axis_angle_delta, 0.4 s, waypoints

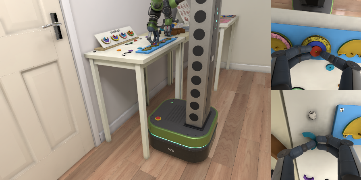R 227 -257 819, 0 0 -100, -12 99 0, 1, tips 0 -9 130, 12 9 132, -12 9 132. L 204 60 823, 0 0 -100, 1 100 0, 20, tips 0 19 129, 12 -18 130, -12 -19 131. Base. Camera -400 1168 1087, 53 -73 -44, -83 -55 -9

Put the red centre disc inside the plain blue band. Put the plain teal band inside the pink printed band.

right position: -0.8 4.6 3.2; rotation: -0.01 -0.07 1.00 13.6; gripper: 0.0; thumb: 0.0 1.1 -0.7; index: 0.0 -1.0 -0.5; middle: 0.0 -1.0 -0.5
left position: 1.0 2.0 2.3; rotation: -0.04 -0.08 1.00 10.3; gripper: 0.4; thumb: 0.0 -0.7 -0.3; index: 0.0 0.5 -0.2; middle: 0.0 0.6 -0.2
base: 0.0 0.0 0.0
